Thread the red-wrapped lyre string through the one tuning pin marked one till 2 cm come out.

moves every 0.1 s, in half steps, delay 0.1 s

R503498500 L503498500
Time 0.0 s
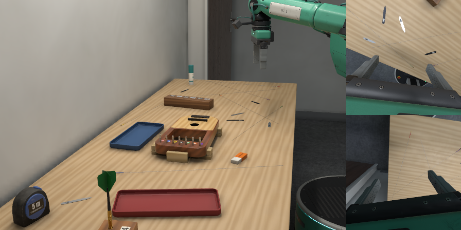C517 R598559745499600500501500400110e631520831 L575570632499600500499500600110e634528561

B501502499
L502498501 B503509497
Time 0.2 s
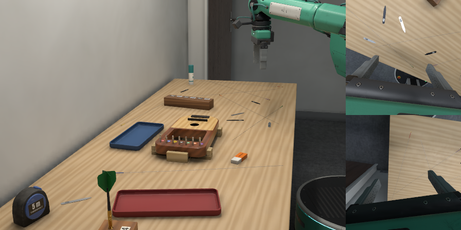C517 R598559745500600500501500400110e630520831 L575570632499600500499500600110e634528561

B506518494
B509527491
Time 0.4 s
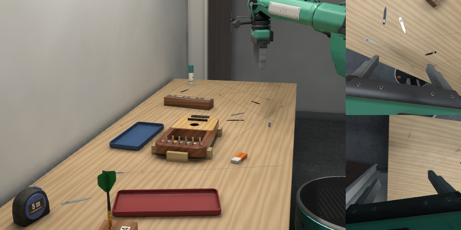C517 R597559744499600500501500400110e630520830 L574569632499600500499500600110e633528560

B512535488
B514543486
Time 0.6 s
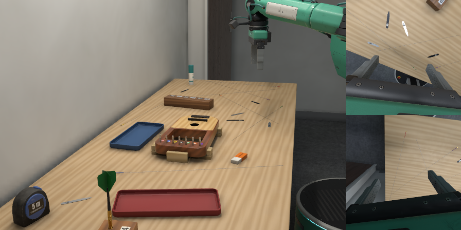C517 R596559740500600500499500400110e630520825 L572570628499600500500500600110e629528555

B517549483
B519554481
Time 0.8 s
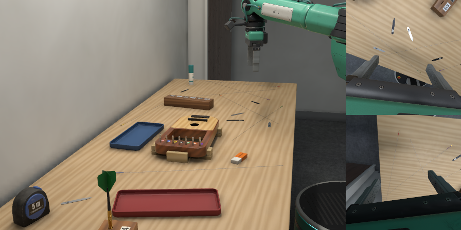C517 R593559731500600500497500400110e630520818 L566570620499600500503500600110e623528548

B520559480
B521563479
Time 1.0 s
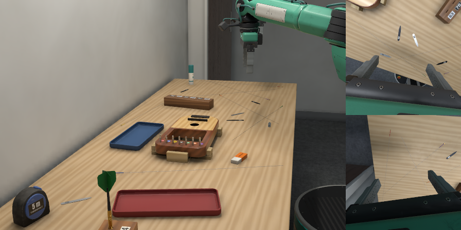C517 R591559725500600500495500400110e630520809 L561570614499600500505500600110e615528539

B523565478
B523566477
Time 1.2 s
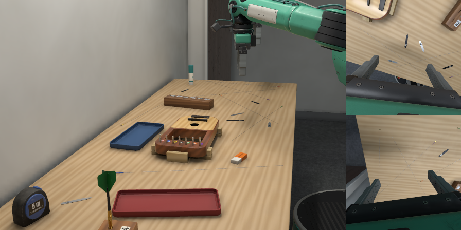C517 R587559713500600500491500400110e629520798 L552570603499600500509500600110e606528529

B523566478
B522564478
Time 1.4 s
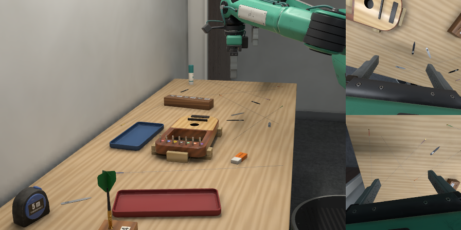C517 R582559703500600500487500401110e628520786 L544570594499600500513500599110e595528518

B521561479
B520557480
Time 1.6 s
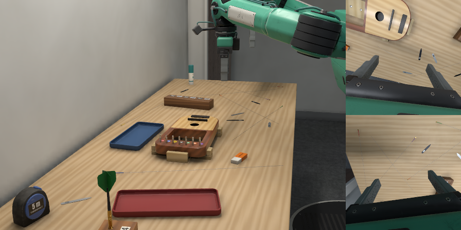C517 R578559693500600500484500401110e626520775 L536570586499600500516500599110e584528508

B518552482
R502500504 B516546484
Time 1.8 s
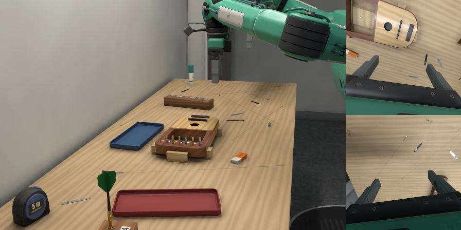C517 R574559685500600500481500402110e624520765 L529570579499600500519500598110e575528500

B513539487
B510532490
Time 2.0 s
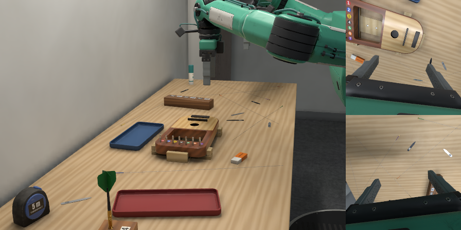C517 R570559678500600501479500402110e622520757 L523570573499600500521500598110e566528493

B508523492
B505514495
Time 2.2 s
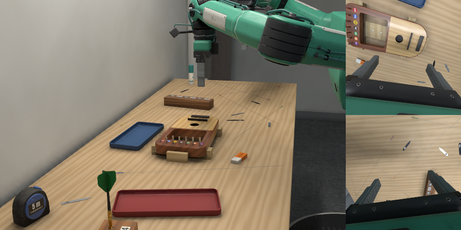C517 R568559674500600501477500403110e621520751 L519570570499600500523500597110e561528488

hold
hold
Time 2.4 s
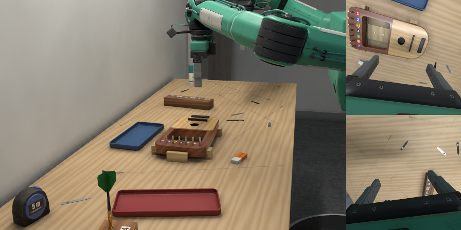C517 R567559672500600500477500403110e621520749 L518570569499600500523500597110e558528486

hold
hold
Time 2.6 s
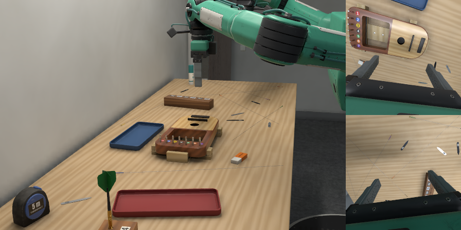C517 R568559673500600500477500403110e621520749 L518570569499600500523500597110e558528486

hold
R511504509500516500460
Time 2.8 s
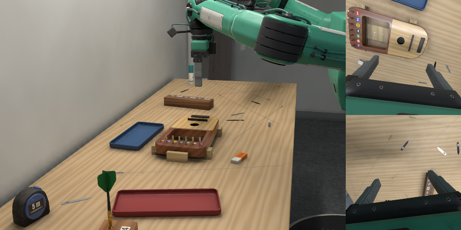C517 R567559673500600500477500403110e620520749 L518570569499600500523500597110e558528486

R521510522500532500460
R529514531500544500460
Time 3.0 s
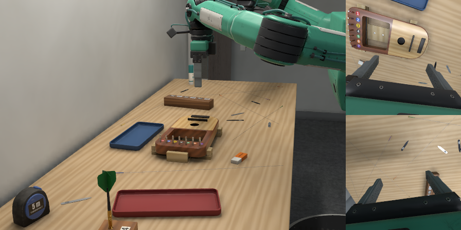C517 R569560674500600500469500405089e621521749 L518570569499600500523500597110e558528486

R534518535500554500460
R535520539500560500472e551510526
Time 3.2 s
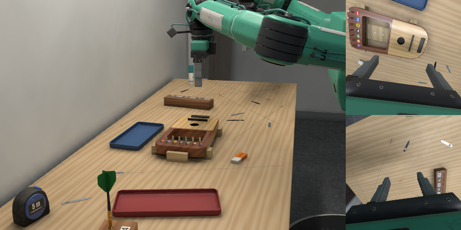C517 R572562678500600500453500412051e625522752 L518570569499600500523500597110e558528486

R537520540500562500500
R539520541500562500500 L503498500
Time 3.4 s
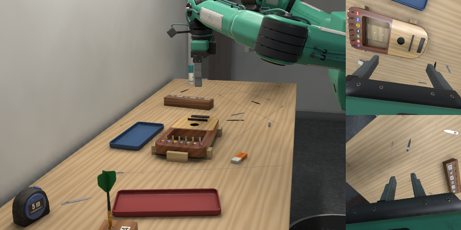C517 R575564682500600500434500425034e631523754 L518570569499600500523500597110e558528486

R539520541501564498500
R539520541501564498500
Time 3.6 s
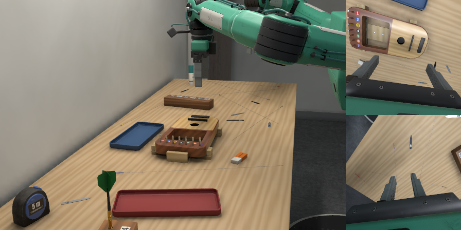C517 R579567687500600500418500443034e637525757 L518570569499600500523500597110e558528486

R539522541500562500500e560518518
R539522541500562500500
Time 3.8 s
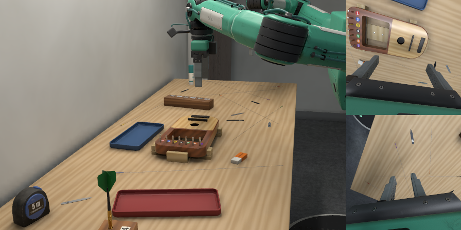C517 R583569691500600500407500464034e643528760 L518570569499600500523500597110e558528486

R537520540500564500500
R537520540501564498500
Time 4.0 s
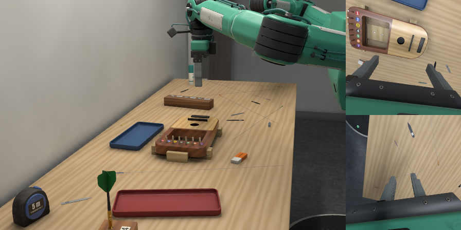C517 R587572696500600500401500487034e651530761 L518570569499600500523500597110e558528486

R539520541501562498500
R539522541500562500500
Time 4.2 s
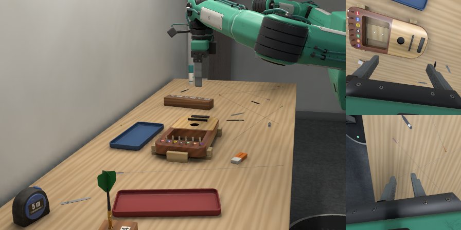C517 R590574699500600500400500505034e657533763 L518570569499600500523500597110e558528486

R539522541502564501500
R539520541502564501500
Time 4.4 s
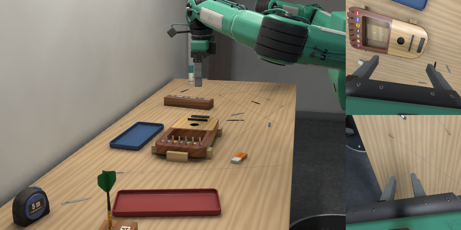C517 R594576704500600500404500528034e665537764 L518570569499600500523500597110e558528486

R539520541500562500500
R539520541501562498500
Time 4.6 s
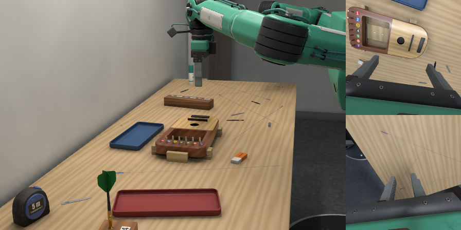C517 R599579710499600500417500555034e672541764 L518570569499600500523500597110e558528486

R540522543501564498500
R540522543501564498500
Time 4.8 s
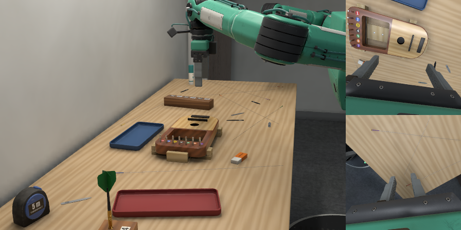C517 R603582714500600500432500573034e679545764 L518570569499600500523500597110e558528486

R540522543500564500500
R539522541502562501500e561536482
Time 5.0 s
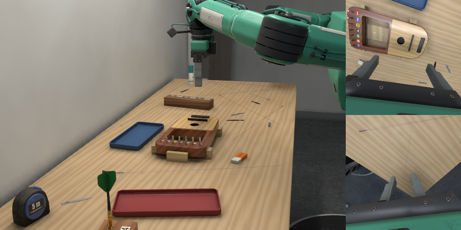C517 R607584719500600499452501588034e687548762 L518570569499600500523500597110e558528486

R539524541503562500500
R537526540501562498500
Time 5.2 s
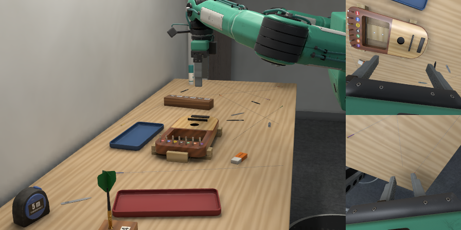C517 R612587724500600500474500596034e694552761 L518570569499600500523500597110e558528486

R537532537500562500500
R530538532502558501500e546526478
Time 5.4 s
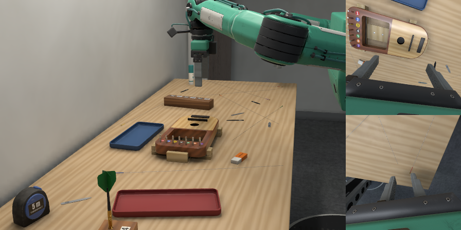C517 R614590727500600500491500600034e700555758 L518570569499600500523500597110e558529486

R527542527503552500500
R517550517501542498500
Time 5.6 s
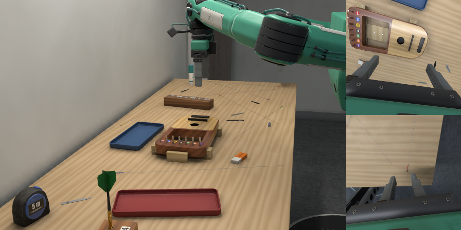C517 R618594731500600500514500599034e706558756 L518570569499600500523500597110e558528486

R509556508500532500500
R503550503502524501500
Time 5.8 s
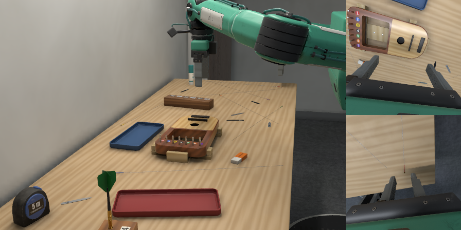C517 R620601733500600500533500594034e710560754 L518570569499600500523500597110e558528486

R503540500502518501500
R503522497
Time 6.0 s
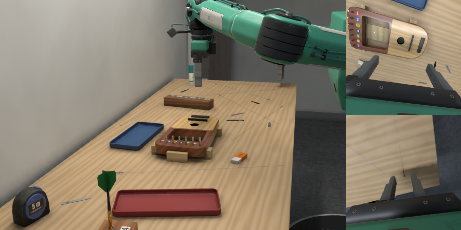C517 R620606734500600500541500591034e711559753 L518570569499600500523500597110e558528486

R501506498500502500500
hold
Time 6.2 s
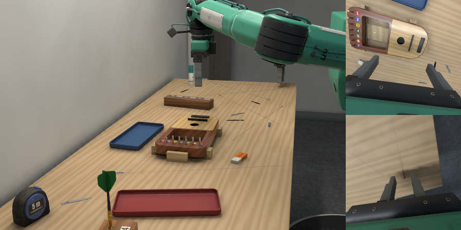C517 R620609734500600500543500590034e712559753 L518570569499600500523500597110e558528486

R501498498
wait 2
R503496497
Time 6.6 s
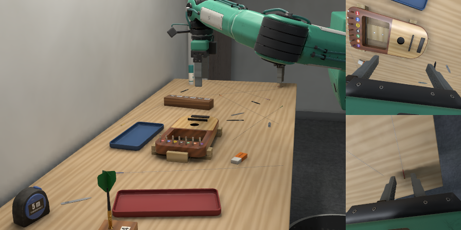C517 R620609734500600500543500590034e712559753 L518570569499600500523500597110e558528486

hold
hold
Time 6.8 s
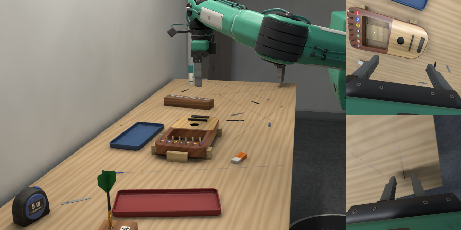C517 R620608734500600500543500590034e712559753 L518570569499600500523500597110e558528486

hold
R500500500500500500486
R500504500
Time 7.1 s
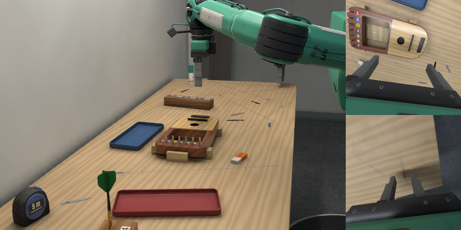C517 R620608734500600500543500590034e712559753 L518570569499600500523500597110e558528486

R499508502
R499510502
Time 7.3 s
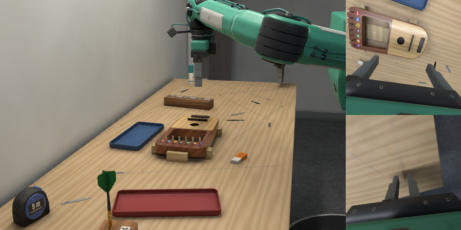C517 R620609734500600500543500590020e712559753 L518570569499600500523500597110e558528486

R499508502e496506502
R499508502
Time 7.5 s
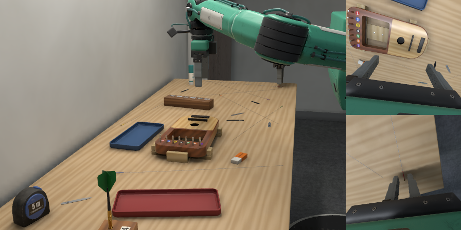C517 R620610734500600500543500590020e711558753 L518570569499600500523500597110e558528486

R500508500
R501510498
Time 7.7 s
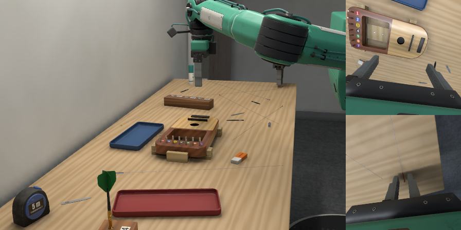C517 R619612734500600500543500590020e711559753 L518570569499600500523500597110e558528486

R501510498
R503510500
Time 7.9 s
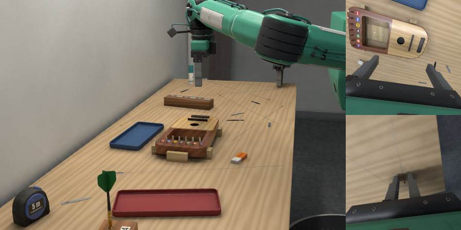C517 R619613734500600500543500590020e711559753 L518570569499600500523500597110e558528486

R503510500
R501510498
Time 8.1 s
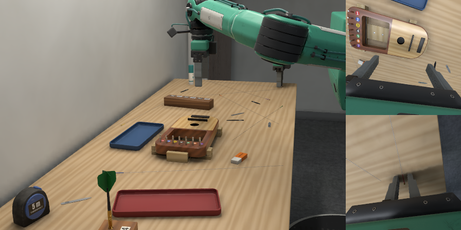C517 R619614734500600500543500590020e711559753 L518570569499600500523500597110e558528486

R501498498
hold
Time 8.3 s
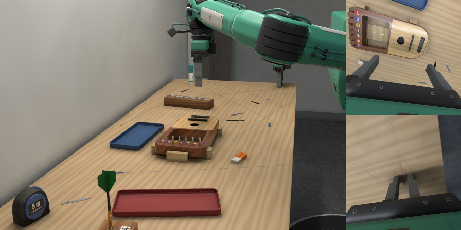C517 R620614734500600500543500590020e711559753 L518570569499600500523500597110e558528486

hold
hold
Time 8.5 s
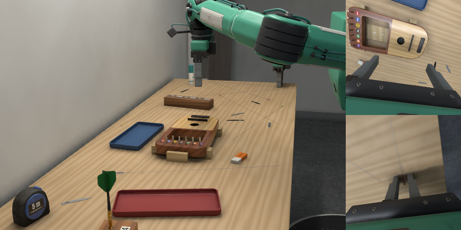C517 R619614734500600500543500590020e711559753 L518570569499600500523500597110e558528486

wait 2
R501498498499500502492
R503498497499500502489
